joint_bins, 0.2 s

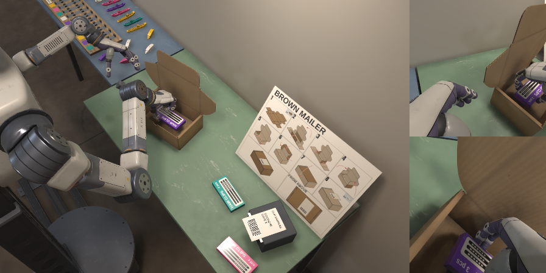R joints 26 6 -52 95 -6 -83 38, 524 5 833, 3 -17 -98, 98 19 0, 50, tips 15 14 124, 23 79 125, 6 79 125, -10 42 56, -22 42 51. L joints 9 34 -3 103 71 -74 12, 494 220 918, -23 -61 -76, -97 24 10, 96, tips 15 12 123, 21 -106 124, 4 -106 125, -12 -106 122, -28 -105 102. Torso joints 761. Base. Camera 59 -784 1927, 38 45 -81, 76 -65 0

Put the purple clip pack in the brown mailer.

125 128 127 120 125 138 131 94 128 128 128 128 128 128 128 128 128 128 128 128 128 128 128 128 128 128 128 128 128 128 255 128 128 128 128 128 128 128 128 128 128 128 128 128 128 128 128 128 128 128
